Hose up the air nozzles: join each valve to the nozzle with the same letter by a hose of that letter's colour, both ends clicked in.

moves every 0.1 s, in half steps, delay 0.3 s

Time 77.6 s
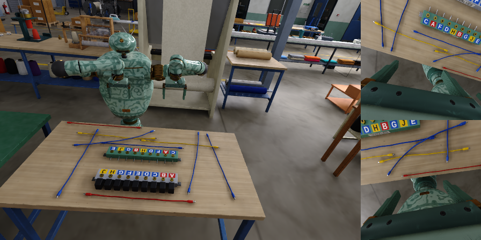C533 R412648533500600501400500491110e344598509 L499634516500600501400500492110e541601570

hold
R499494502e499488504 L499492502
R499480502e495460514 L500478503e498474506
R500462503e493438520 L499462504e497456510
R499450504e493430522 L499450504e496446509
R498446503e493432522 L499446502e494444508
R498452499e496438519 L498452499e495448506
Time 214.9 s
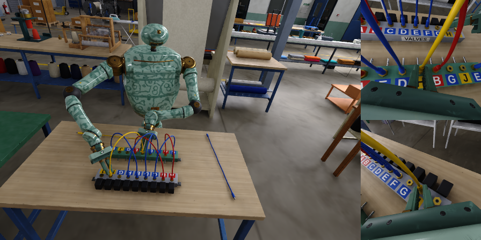C533 R424699421551568447429499430011e355630499 L458700467481570431404500526012e536654529

hold
hold
R499538504 L500532503
L500532503
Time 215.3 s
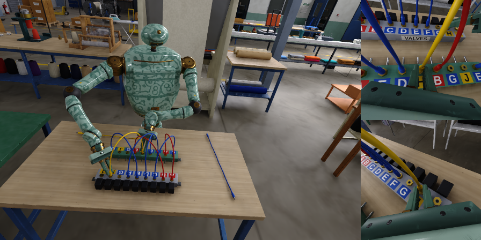C533 R424699421551567447429499430011e355630499 L458701467481570431404500526011e536654529

R499540504 L500532503
R499542504 L500534503
hold
hold
hold
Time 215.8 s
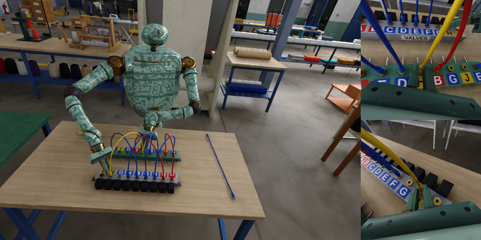C533 R424700421552567446429499430011e355631499 L458702467481570431404500526011e536654529

R499522504504498501500
R499506504498498496500
R499504504500500497500
R499502504 L500532503508500499500
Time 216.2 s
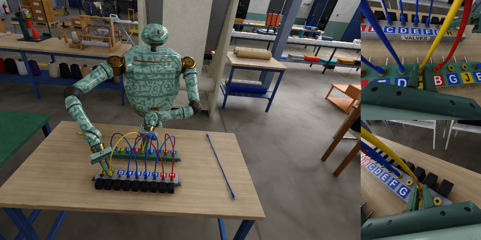C533 R424700421552566446429499430011e355631499 L458702467481570431404500527011e536654529

hold
hold
R499512504
R499520504
R499528504
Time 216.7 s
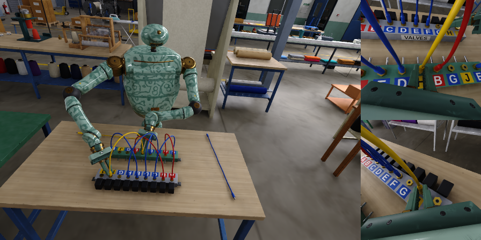C533 R424700421553565445429499430011e354631500 L458702467481570431404500527011e536654529

R499536504
R498540506
R498536506
hold
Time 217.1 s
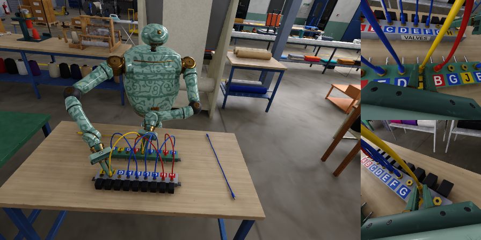C533 R424700421554563444429499430011e355632500 L458702467481570431404500526011e536654529

R498536506506498505500
hold
hold
R499522504 L500518503
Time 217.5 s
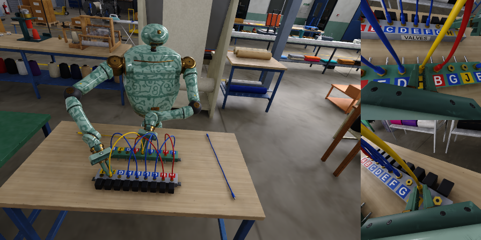C533 R424701421554562444428499430011e355632500 L458702467481570431404500526011e535654529

R499508504 L500506503e500490493
R499500504 L500500503
R499494504 L500494503
hold
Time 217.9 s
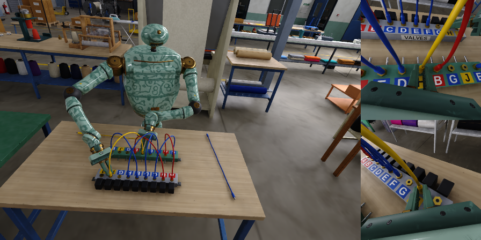C533 R424701421554563445429500430011e354632500 L458702467481571432404499526011e536654529

L500492503
hold
hold
R500496503 L500498503
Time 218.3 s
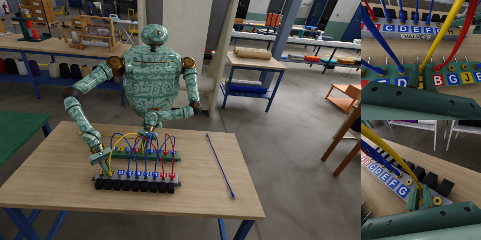C533 R424701421554565446429500430011e354631500 L458702467481573434404499527011e536653528

hold
hold
L500498503500500500500
R500498503
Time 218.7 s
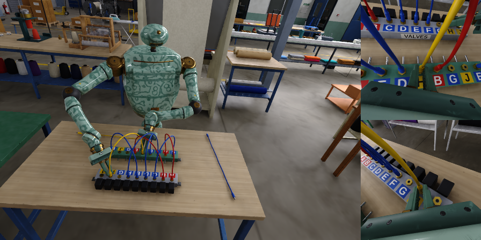C533 R424701421553565446429500430011e355631500 L458702467481573434404499527011e536653528

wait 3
R500498503500500500517 L500498503500500500517
hold
L500500503
hold
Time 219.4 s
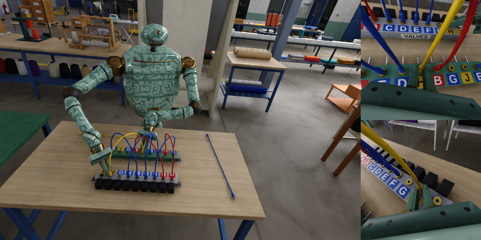C533 R424701421553565446429500430011e355631500 L458702467481573434404499527012e536653528

R497498500 L500500503
R490488510 L503486512
R483476520499498502500 L506472522
R483468522498494506500 L506470525
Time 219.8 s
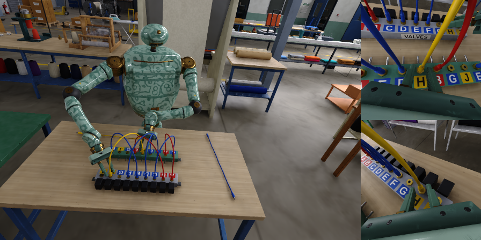C533 R424700421553565446429500430028e354631500 L458701467481573434404499527028e536653528

R484460518498490513500 L507472520504500498500
R485450514495480526500 L506472519510500497500
R486440509494472535500 L504472521514500495500
R485432504491468538500 L505472526519502494500e499480484
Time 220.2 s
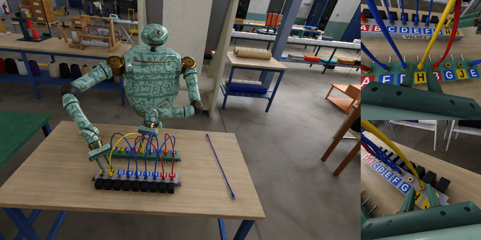C533 R421695425553566447431497428028e349626503 L459696472481573435404499527028e539652529

R484430498490466540500 L506474535523502492500e500478483
R484428491492468541500 L510476540524500491500e496480485
R486428485492468541500 L511478546527500490500
R490432480491468538500 L513482552533502490500
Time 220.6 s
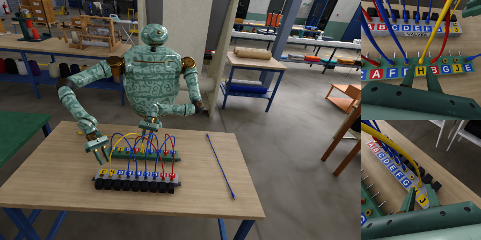C533 R417680426543577453455474415028e346617503 L461689478484583446404500528028e539649526

R492436477491468538500 L514488561536502489500
R498444473490470540500 L516492565537502488500
R502454474491470538500 L516496565537502488500
R507468478493476532500 L515500556534500488500
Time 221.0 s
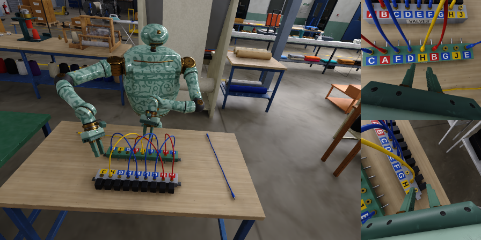C533 R415667423531584457483460410028e349611498 L463686487490592463404501529028e539645523

R506480482495484524500 L512504541526500489500
R504492491497492510500 L506502522514500495500
R501498498
R500500503500500500500
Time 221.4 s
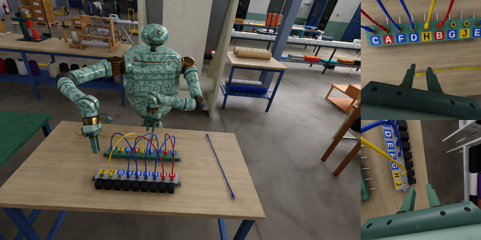C533 R415658418518588457513454412028e356607493 L466685500498599487405502531028e538639520

hold
hold
B502502503
B505506509
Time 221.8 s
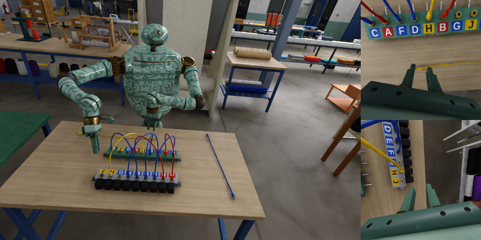C533 R415657417516589457516454413028e356607492 L467685502499600491405502531028e538639520

B509511514
B512514519
B515518525
B518521529
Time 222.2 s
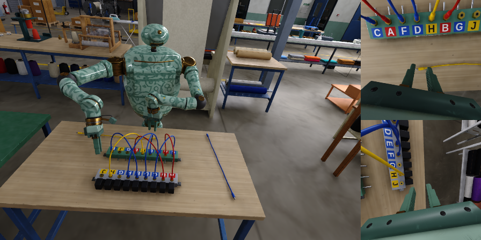C533 R422657415517589457518454413028e361607489 L471685501499600491404502528028e543639520

B520524533
B522526536
L502500501 B523529539
B524530541
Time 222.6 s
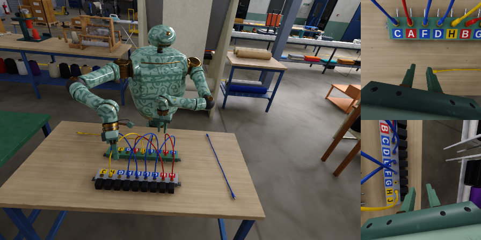C533 R452657406522589459527454415028e381607476 L492685497500600491402502519028e559639523

B526532543
B526532543
B526531543
B525530542
